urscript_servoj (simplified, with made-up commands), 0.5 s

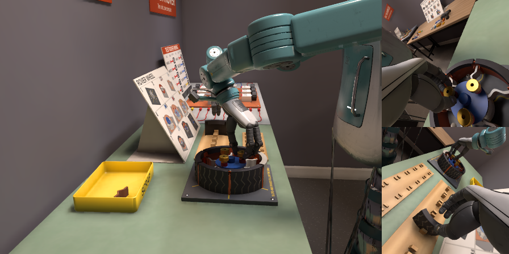R joints 51 46 -33 64 92 -91 -86, 493 -358 93, 0 0 -100, 1 100 0, 24, tips 15 27 125, 24 66 125, 7 66 125. L joints 85 -1 -105 64 104 -105 -151, 404 51 80, 0 0 -100, 79 -61 0, 20, tips 16 -30 124, 24 -65 125, 6 -65 125. Torso joints 341. Base. Camera 421 888 387, 13 -95 -27, -99 -13 -2
right: servoj([0.8825, 0.8031, -0.5845, 1.1122, 1.6042, -1.5964, -1.5093])
right: rq_move(192)
right: set_thumb([0.015, 0.027, 0.125])
right: set_index([0.024, 0.066, 0.125])
right: set_middle([0.007, 0.066, 0.125])
left: servoj([1.4753, -0.0170, -1.8317, 1.1213, 1.8177, -1.8242, -2.6319])
left: rq_move(202)
left: set_thumb([0.016, -0.030, 0.124])
left: set_index([0.024, -0.065, 0.125])
left: set_middle([0.006, -0.065, 0.125])
set_torso([0.341])
set_base([0.000, 0.000, 0.0000])

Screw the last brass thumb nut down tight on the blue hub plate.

right: servoj([0.8822, 0.8050, -0.5836, 1.1163, 1.6051, -1.5970, -1.5066])
right: set_thumb([0.015, 0.028, 0.125])
right: set_index([0.023, 0.067, 0.125])
left: servoj([1.4141, 0.2321, -1.6878, 1.2301, 2.0098, -1.5248, -1.9359])
left: rq_move(189)
left: set_thumb([0.016, -0.028, 0.124])
left: set_index([0.024, -0.067, 0.125])
left: set_middle([0.006, -0.067, 0.125])
set_base([0.000, 0.000, -0.0004])
